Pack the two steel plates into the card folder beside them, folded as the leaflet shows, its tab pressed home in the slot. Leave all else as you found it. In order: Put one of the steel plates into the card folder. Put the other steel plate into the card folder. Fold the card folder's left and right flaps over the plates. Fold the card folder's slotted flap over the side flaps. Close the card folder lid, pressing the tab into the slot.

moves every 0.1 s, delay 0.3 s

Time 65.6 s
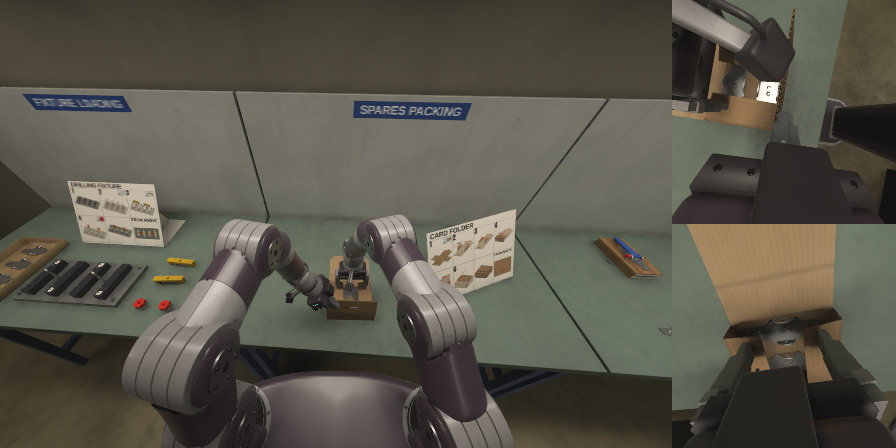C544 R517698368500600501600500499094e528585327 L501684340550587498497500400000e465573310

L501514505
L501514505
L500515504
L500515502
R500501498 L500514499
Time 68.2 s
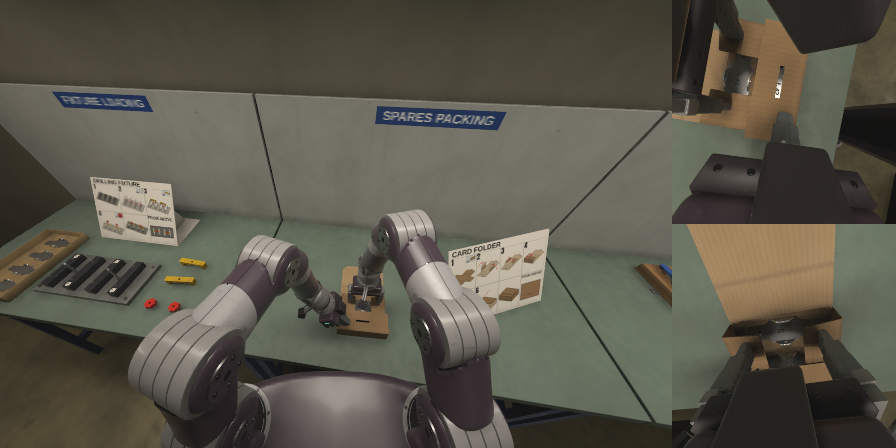C544 R529698351500600501600500491094e534578322 L511695329550586496491501400000e473581308

R506501491500501500500 L504503491 B507501505
R503500494 L502503493 B505501503
R502500496
hold
R500501499
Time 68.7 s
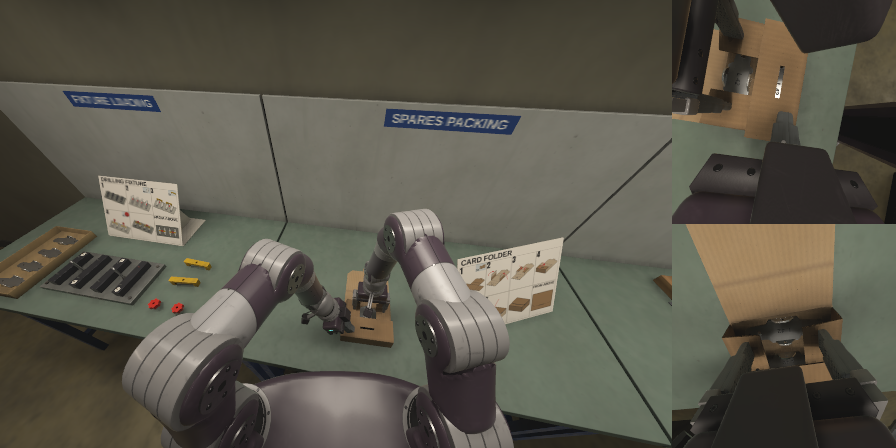C544 R532699346500600501599500489094e536576321 L514695324550586494488500401000e475581305

hold
hold
R500493500 L500501499500500500500
R500487500500499500497 L500503499
R500483505500495500500
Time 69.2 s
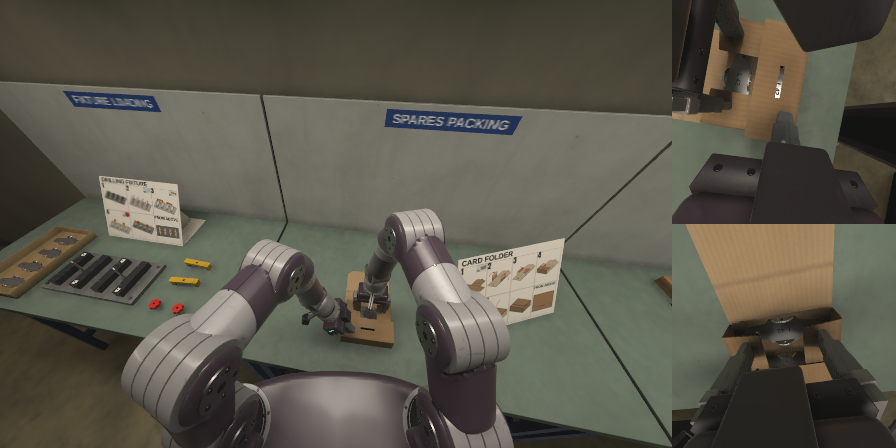C544 R533699345500600501599500488094e536575321 L514695324550586494488500401000e475581305

R501485511500491501494
R502490519500486501500
R503495522499483501495
R502497524499481501500
R502498524500480501496
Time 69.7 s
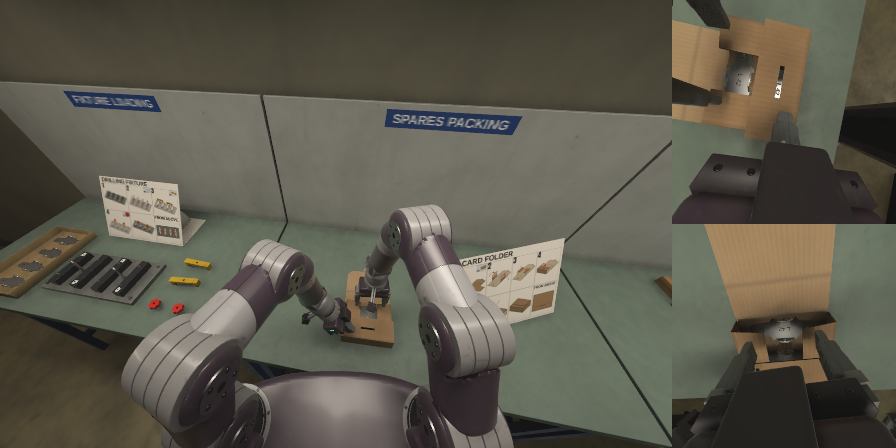C544 R533692348499600500600501497085e537572319 L515695324550586494488500401000e475581305

R502500524500480500500
R502501524500480500500
R502503524500481501500
R503504523500481501500
R503507523500481501500
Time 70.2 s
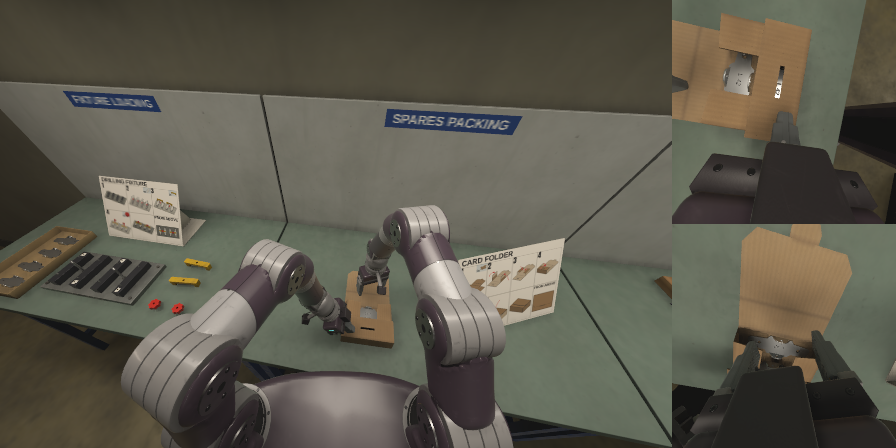C544 R534692361499600498595502532076e539575323 L514695324550586494488500401000e475581305

R502508523500480501500
R502508523500480501500
R502508522500481501500
R502509522500481501500
R502509522500481501500
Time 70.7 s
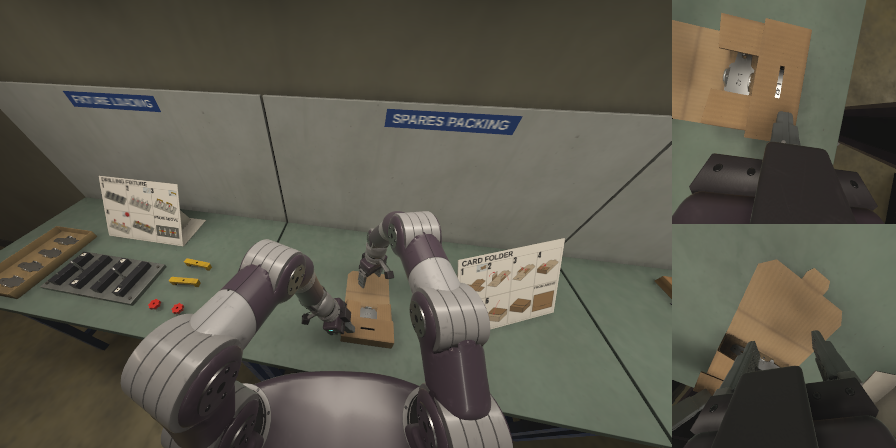C544 R536695373498600496577504563076e541584329 L514695324550586494488500401000e475581305

R502509521501481501500
R502510520501480501500
R501511516500480501500
R501512512500481500500
R500514507501481500500
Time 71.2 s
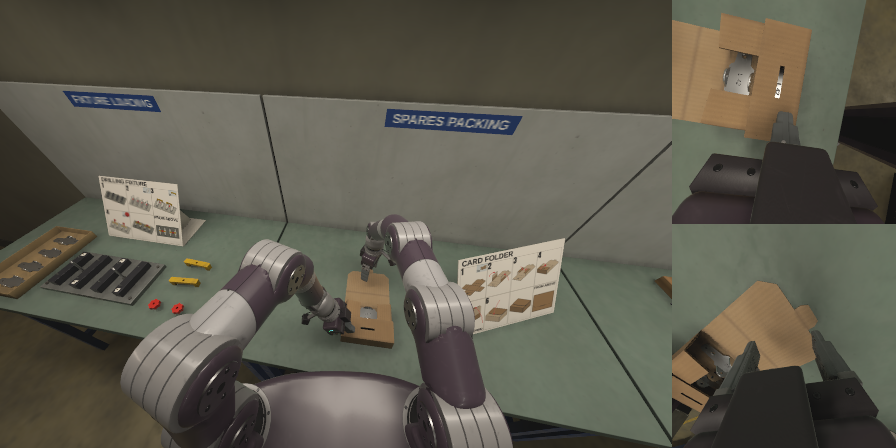C544 R537700385498600494551506586076e542596334 L514695324550586494488500401000e475581305

R500515502501482501500
R500513500500486501500
R500512499500491501500
R500511499500495500500
R500509499
